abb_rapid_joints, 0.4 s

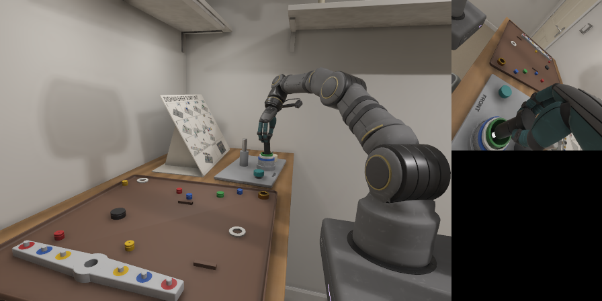R joints 68 50 18 44 19 106 -117, 354 -362 122, 0 0 -100, 43 90 0, 16, tips 11 23 104, 20 53 105, 5 51 105. Torso joints 475. Base. Camera 260 514 283, 26 -94 -23, -96 -27 3
MoveAbsJ [68.0,49.9,17.5,43.8,19.4,105.8,-116.6], vmax, fine, tool0;
g_MoveTo 15.9;
Set_thumb [11.5,23.3,103.7];
Set_index [20.4,52.5,104.8];
Set_middle [5.2,51.0,105.4];
Set_torso [474.6];
Set_base [0.0,0.0,0.0];

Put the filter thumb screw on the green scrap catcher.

MoveAbsJ [71.8,48.6,19.2,49.4,22.6,102.4,-121.1], vmax, fine, tool0;
g_MoveTo 1.0;
Set_thumb [13.1,35.2,100.8];
Set_index [19.2,46.1,102.8];
Set_middle [5.0,45.6,103.4];
Set_base [-0.1,0.1,0.0];
